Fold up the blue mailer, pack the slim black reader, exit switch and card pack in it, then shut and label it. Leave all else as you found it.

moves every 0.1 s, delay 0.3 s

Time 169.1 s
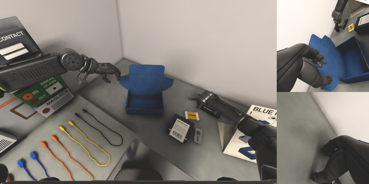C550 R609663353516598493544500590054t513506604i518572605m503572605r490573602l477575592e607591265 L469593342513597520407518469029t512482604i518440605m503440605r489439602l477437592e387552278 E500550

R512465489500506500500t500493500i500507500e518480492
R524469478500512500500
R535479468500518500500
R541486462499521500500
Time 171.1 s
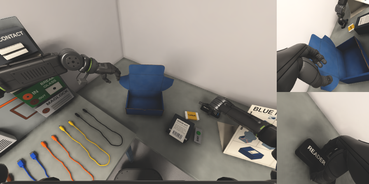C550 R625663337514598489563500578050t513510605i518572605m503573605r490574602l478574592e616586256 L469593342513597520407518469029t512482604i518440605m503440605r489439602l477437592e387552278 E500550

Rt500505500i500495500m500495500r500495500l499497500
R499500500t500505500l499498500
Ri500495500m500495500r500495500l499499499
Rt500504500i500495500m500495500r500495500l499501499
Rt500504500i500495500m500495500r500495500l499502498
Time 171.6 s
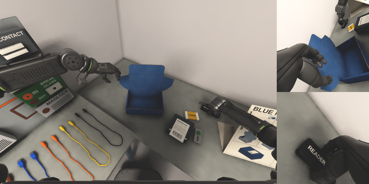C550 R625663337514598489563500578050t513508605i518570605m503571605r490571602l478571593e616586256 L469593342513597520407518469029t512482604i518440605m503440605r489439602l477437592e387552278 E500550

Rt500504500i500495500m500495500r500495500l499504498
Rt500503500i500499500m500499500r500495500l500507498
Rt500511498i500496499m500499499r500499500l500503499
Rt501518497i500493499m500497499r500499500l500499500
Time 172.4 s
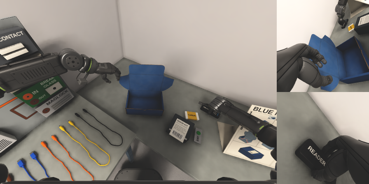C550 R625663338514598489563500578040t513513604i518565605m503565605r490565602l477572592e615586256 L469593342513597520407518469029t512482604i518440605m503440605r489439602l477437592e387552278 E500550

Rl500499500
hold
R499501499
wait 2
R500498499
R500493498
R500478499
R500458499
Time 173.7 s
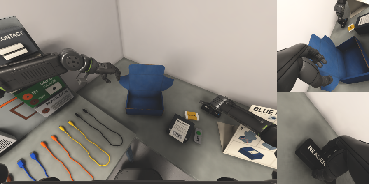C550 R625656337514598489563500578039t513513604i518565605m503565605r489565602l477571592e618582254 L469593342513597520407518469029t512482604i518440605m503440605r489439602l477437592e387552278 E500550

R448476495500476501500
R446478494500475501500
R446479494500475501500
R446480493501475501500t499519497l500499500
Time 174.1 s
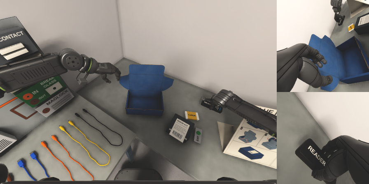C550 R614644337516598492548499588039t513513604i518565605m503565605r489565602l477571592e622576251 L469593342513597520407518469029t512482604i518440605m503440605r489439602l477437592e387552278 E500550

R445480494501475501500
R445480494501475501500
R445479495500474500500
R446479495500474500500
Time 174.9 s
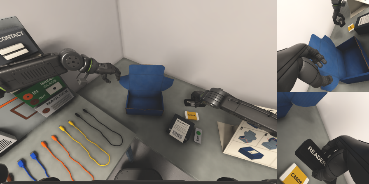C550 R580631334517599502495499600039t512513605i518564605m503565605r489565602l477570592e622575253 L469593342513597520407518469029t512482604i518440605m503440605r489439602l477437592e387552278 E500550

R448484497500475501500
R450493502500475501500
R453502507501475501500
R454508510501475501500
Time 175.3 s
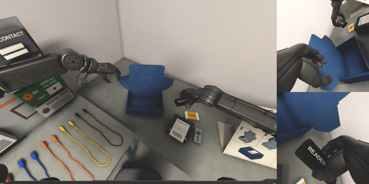C550 R563625333515599507468498595039t512513605i518564605m503565605r489565602l477570592e619576258 L469593342513597520407518469029t512482604i518440605m503440605r489439602l477437592e387552278 E500550

R455510512501475501500
R456511512501475501500
R456511512501475500500
R456510512501475500500
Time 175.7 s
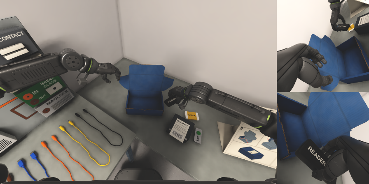C550 R548626336512599511443497582039t512513605i518564605m503565605r489565602l477570592e614580265 L469594342513597520407518469029t512482604i518440605m503440605r489439602l477437592e387552278 E500550

R455510512501475500500
R456510512501476501500
R456511513501476501500
R456511512501475501500
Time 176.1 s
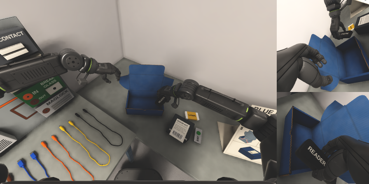C550 R534629340508599514423497563039t512513605i518564605m503565605r489565602l477570592e606584274 L469593342513597520407518469029t512482604i518440605m503440605r489439602l477437592e387552278 E500550

R456510513501475501500
R456510512501475501500
R456510513501475501500
R456511512502475501500
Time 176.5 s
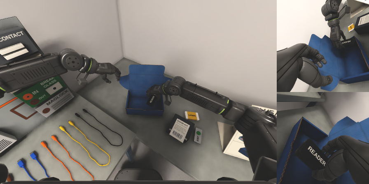C550 R520633345503599516409496540039t512513605i518564605m503565605r489565602l477570592e595586283 L469593342513597520407518469029t512482604i518440605m503440605r489439602l477437592e387552278 E500550

R463508510502479501500
R476505505t501519496i499490499
R489501502501494500500
hold
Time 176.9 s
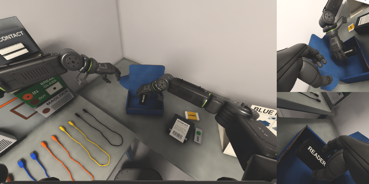C550 R504638350497599517401495511039t512513605i518564605m503565605r489565602l477570592e582588290 L469594342513597520407518469029t512482604i518440605m503440605r489439602l477437592e387552277 E500550

hold
hold
hold
hold
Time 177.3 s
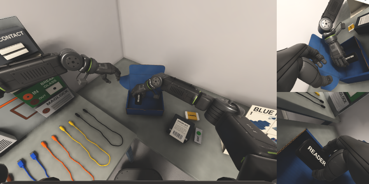C550 R501638350496598517400495505039t513513605i517565606m503565605r489565602l477570592e578588292 L469593342513597520407518469029t512482604i518440605m503440605r489439602l477437592e387552277 E500550

hold
R502499498
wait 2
R501499499
hold
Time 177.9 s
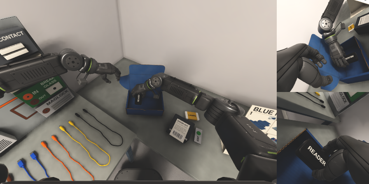C550 R501638350496598517400495506039t513513605i517565606m503565605r489565602l477570592e579588292 L469594342513597520407518469029t512482604i518440605m503440605r489439602l477437592e387552277 E500550

hold
R496519499500499502500e491507499
R491539500500499504500e482517496
R487557500500499506500e472526493
R485560500501499506500
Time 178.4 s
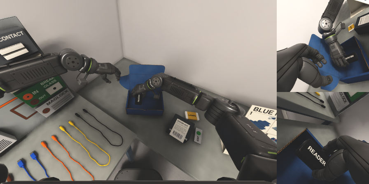C550 R501639351496598517400495505039t513513605i517565606m503565605r489565602l477570592e578589292 L469594342513597520407518469029t512482604i518440605m503440605r489439602l477437592e387552278 E500550

R488550499501499505500
R491536498
R495519498501500502500
hold
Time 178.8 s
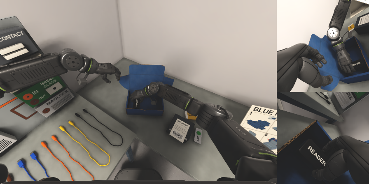C550 R496659351489598517401488504039t513513605i517565606m503565605r489565602l477570592e569597289 L469594342513597520407518469029t512482604i518440605m503440605r489439602l477437592e387552277 E500550

R500502499
hold
R501500499
hold
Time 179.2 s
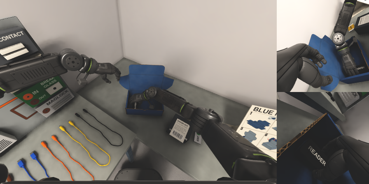C550 R495662351488598518401487504039t513513605i517565606m503565605r489565602l477570592e566599288 L469594342513597520407518469029t512482604i518440605m503440605r489439602l477437592e387552278 E500550

Rt500509498i500495499m500497499r500499500
Rt500499500i500499500m500499500r500499500
R501499499i500501500m500501500r500501500l500501500
R501498499t500499500i500502500m500502500r500502500l500502500
R503492499t500499500i500502500m500503500r500503500
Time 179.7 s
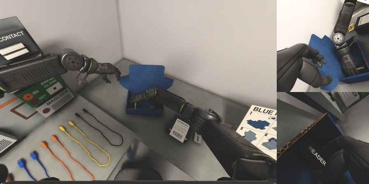C550 R495662351488598518401487504040t513512604i517565606m503565605r489565602l477570592e566599288 L469594342513597520407518469029t512482604i518440605m503440605r489439602l477437592e387552278 E500550

R505482499500500499500t500497500i500503500m500503500r500503500l500503500
R510467498500501497500t500492500i500508500m500509500r500508500l500507499
R513451498500501495500t500488500i500513500m500513500r500513500l500511497
R518443497500503494500t500485500i500515500m500515500r500515500l499512495
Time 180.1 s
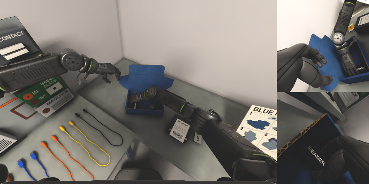C550 R496660351488598518401487504045t513511604i517568606m503568606r489568602l477572592e567598288 L469594342513597520407518469029t512482604i518440605m503440605r489439602l477437592e387552278 E500550

R522442496500505494500l499508496e534469507
R529450494499510495500l499503498
R536461491499516497500t500499500
R541470489499521499500
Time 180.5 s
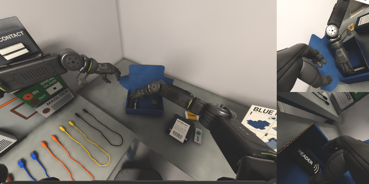C550 R501644351494598518400493506076t513495605i517585606m503583606r489583602l477584588e577591290 L469594342513597520407519469029t512482604i518440605m503440605r489439602l477437592e387552278 E500550

R544476488499523500500
R545482488499524500500
R545489489499524500500
R545497489499525500500
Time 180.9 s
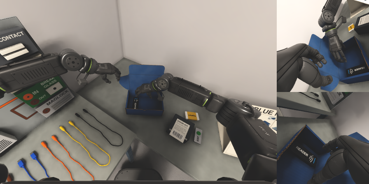C550 R513634348501598518404496526079t512494605i517585606m503585606r489585602l477582589e591585287 L469594342513597520407519469029t512482604i518440605m503440605r489439602l477437592e387552278 E500550

R545501489499525499500
R545503489499525499500
R545504488499524499500
R545504488499524500500
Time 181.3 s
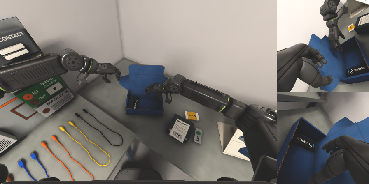C550 R527631344505599516414496551078t513494605i517585606m503585606r489585602l477582589e602584279 L469594342513597520407518469029t512482604i518440605m503440605r489439602l477437592e387552278 E500550

R545504488500524500500
R545504489500524499500
R545504489500524499500
R545504489499525499500e517492479
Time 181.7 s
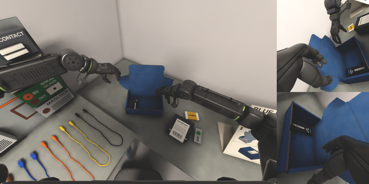C550 R542633341510599513431497572078t513494605i517585606m503585606r489585602l477583589e610583270 L469594342513597520407518469029t512482604i518440605m503440605r489439602l477437592e387552278 E500550

R545504489499525499500
R545504489499525499500
R545505489499524499500
R545506489500524499500
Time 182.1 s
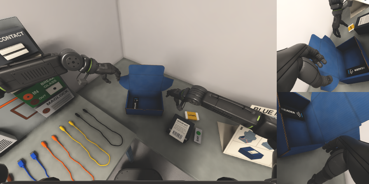C550 R556634338513599510453498588078t513494605i517585606m503585606r489585602l477583588e616581262 L469593342513597520407518469029t512482604i518440605m503440605r489439602l477437592e387552278 E500550

R545510489500524499500
R545515489500524499500
R545521489499525499500
R545526489499525499500
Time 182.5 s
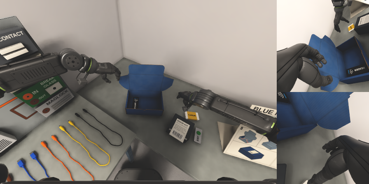C550 R570636334516599505478499597078t513494605i517585606m503585606r489585602l477583588e620578255 L469593342513597520407518469029t512482604i518440605m503440605r489439602l477437592e387552278 E500550

R545528489499525499500
R537524490500520499500
R524515493500513499500
hold
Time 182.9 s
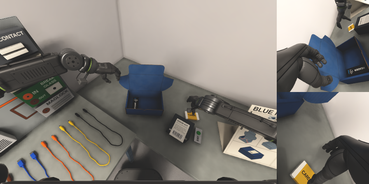C550 R585643331517599499505500600078t513494605i517585606m503585606r489585602l477583588e621578251 L469593342513597520407518469029t512482604i518440605m503440605r489439602l477437592e387552278 E500550

hold
hold
R500499499500500500500
R499501499t500502500m500498500r500497500l500497501
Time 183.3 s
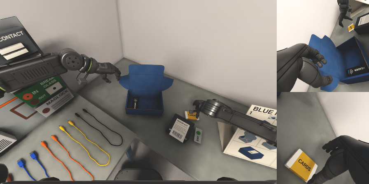C550 R591647329518598497516500599078t513494605i517585606m503585606r489585602l477583588e622578249 L469593342513597520407518469029t512482604i518440605m503440605r489439602l477437592e387552278 E500550

R499512500500498501500t500504500i500494500m500496500r500495500l500496502
R497524500500497501500t500504500i500493500r500495500
R498533500t500504500i500498500m500496500r500496500
R498536499t500503500i501498500m500496500
R499531499t500504501i501500500m500499500e491514505
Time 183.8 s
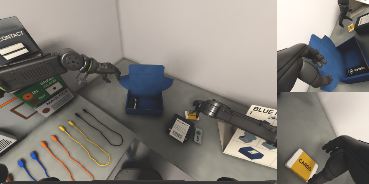C550 R591650329517598497515500599070t513498605i517579606m503582606r489580602l477579590e621580249 L469593342513597520407518469029t512482604i518440605m503440605r489439602l477437592e387552278 E500550

R499525498t500501500i500500499m500499500
R499515499t500501500i500502500
Rt500507500i500498500m500497499
Rt500498500i500499500m500500499
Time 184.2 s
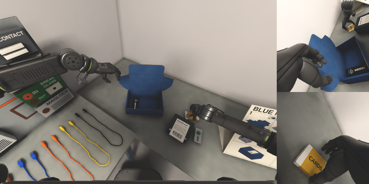C550 R590661329517599497514500599065t513501605i518579606m503579606r489578602l477579590e618585251 L469594342513597520407518469029t512482604i518440605m503440605r489439602l477437592e387552278 E500550

Rt500505500i500495500m500498500
Rt500497499i500500499m500501500
Rt500498499
Ri500501500
hold
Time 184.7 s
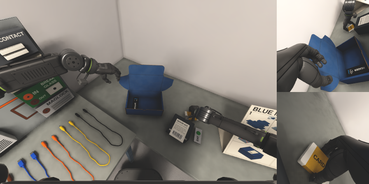C550 R590663329517599497514500599061t513504605i518577605m503577605r489578602l477579590e618586251 L469594342513597520407518469029t512482604i518440605m503440605r489439602l477437592e387552278 E500550

R499498499
hold
hold
hold
hold
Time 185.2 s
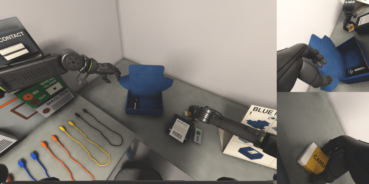C550 R590663329517599497514500599064t512501604i518577606m503578605r489578602l477579590e618586251 L469594342513597520407518469029t512482604i518440605m503440605r489439602l477437592e387552278 E500550

Rt500506500i500496500m500495500r500495500l500496502
R499500499
Rt500506500i500496500m500495500r500495500l500496501
Rt500505500i500496500m500495500r500495500l500494501
R500500499t500505500i500496500m500495500r500495500l500495500
Rt500501500i500496500m500495500r500495500l500495500
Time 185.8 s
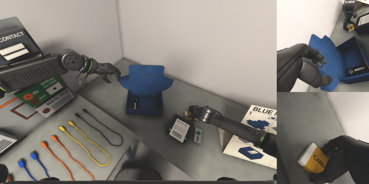C550 R590663329517599498514500599056t513506604i518574606m503574605r489574602l477576591e618586251 L469594342513597520407518469029t512482604i518440605m503440605r489439602l477437592e387552278 E500550

Rt500504500i500499500m500499500
Rt501512500i500496500m500499500
Rt501520498i500493500m500498500
Rt501520498i500492500m500496500r500497500
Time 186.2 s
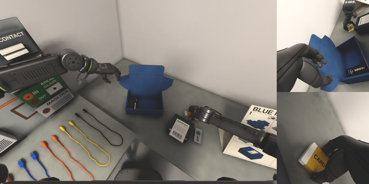C550 R590663329517599497514500599052t513507604i518571606m503571605r489568602l477569592e618586251 L469594342513597520407518469029t512482604i518440605m503440605r489439602l477437592e387552278 E500550

Ri500490499m501494499l500499500
Rt500518497m501493499
R500501500
Rl500499500
hold
R500502499
hold
